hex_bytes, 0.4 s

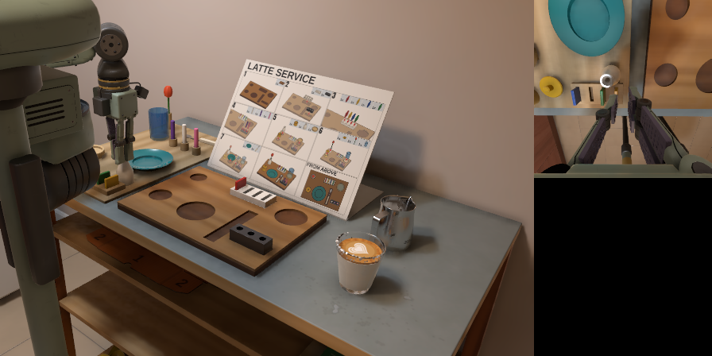R -307 445 1026, 0 100 0, 81 0 -59, 16. Base. Camera 546, 2 43 90, 100 -6 0

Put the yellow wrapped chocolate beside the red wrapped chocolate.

77277F8CE800800800DDB800800800
